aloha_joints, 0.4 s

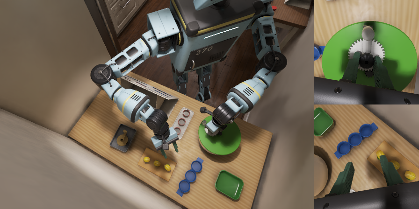R joints 89 77 -86 113 -114 55 35, 498 -398 203, 56 7 -83, 13 -99 0, 50. L joints 95 -15 -94 57 87 -85 -88, 450 -142 154, 0 0 -100, -35 94 0, 27. Torso joints 503. Base. Camera 617 -450 1047, -41 8 -91, 34 94 -7
[1.666, -0.258, -1.648, 0.994, 1.523, -1.479, -1.531, 0.24, 1.558, 1.347, -1.493, 1.973, -1.993, 0.963, 0.619, 0.46, 0.503, 0.000, 0.000, 0.000]

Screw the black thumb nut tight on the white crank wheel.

[1.659, -0.257, -1.652, 0.995, 1.514, -1.468, -2.068, 0.00, 1.559, 1.346, -1.492, 1.970, -1.990, 0.962, 0.616, 0.46, 0.503, 0.000, 0.000, 0.000]
